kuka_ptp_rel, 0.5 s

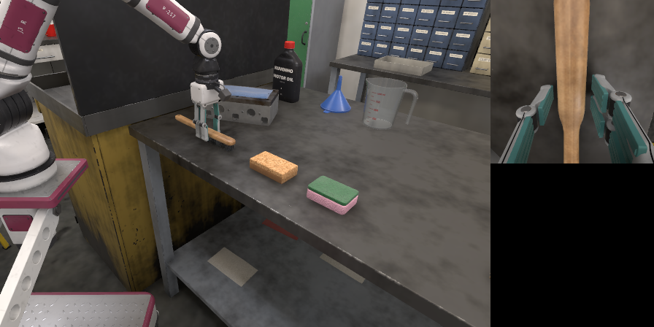R joints 100 32 33 102 -21 52 -103, 451 -497 896, 0 0 -100, -71 70 0, 44. Torso joints 316. Camera -402 -585 1281, 86 -2 -50, -2 -100 1

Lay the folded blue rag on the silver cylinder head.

PTP_REL {A1 0.62, A2 -0.75, A3 0.61, A4 -0.64, A5 1.00, A6 1.22, A7 -0.88}
GRIP(57.3)
